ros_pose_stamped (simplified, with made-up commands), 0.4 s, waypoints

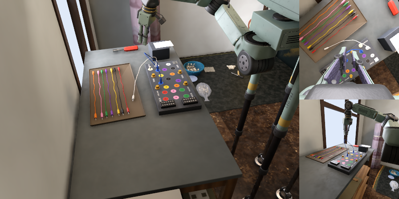R 659 -268 248, 19 -16 -97, -58 -81 2, 15. Base. Camera 782 781 728, -10 -77 -63, -98 17 -5
pose: {position: {x: 0.6588, y: -0.2683, z: 0.2483}, orientation: {x: 0.945, y: -0.302, z: 0.116, w: 0.047}}
gripper: {position: 0.0147}
base: {forward: 0.0000, left: 0.0000, turn_left: 0.000}

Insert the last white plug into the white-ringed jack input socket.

pose: {position: {x: 0.7152, y: -0.1951, z: 0.1966}, orientation: {x: 0.821, y: -0.567, z: 0.051, w: 0.037}}
base: {forward: -0.0001, left: 0.0000, turn_left: 0.000}
